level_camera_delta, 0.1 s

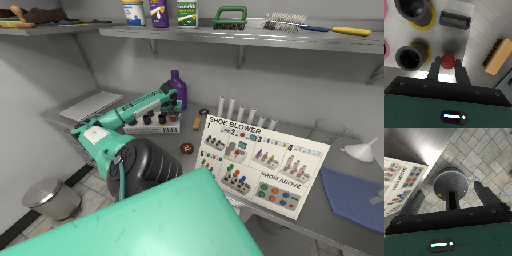R 421 303 67, 0 100 0, 42 0 -91, 110. L -116 497 679, -1 97 26, 100 0 3, 31. Base. Head 65 40. Camera 591, 0 65 76, 100 0 0

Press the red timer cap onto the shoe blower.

R501500500500500500500 L501507499500500500470 B500500500
